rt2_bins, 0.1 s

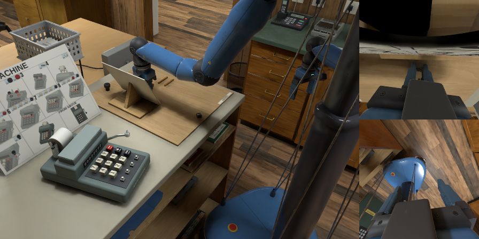R 210 -214 875, 0 0 -100, 0 -100 0, 94. L 524 380 866, 4 -13 -99, 95 30 0, 18. Base. Camera -570 818 1636, 69 -38 -62, -46 -89 3

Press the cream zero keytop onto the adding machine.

0 128 128 128 128 128 128 0 128 128 128 128 128 128 254 128 128 128
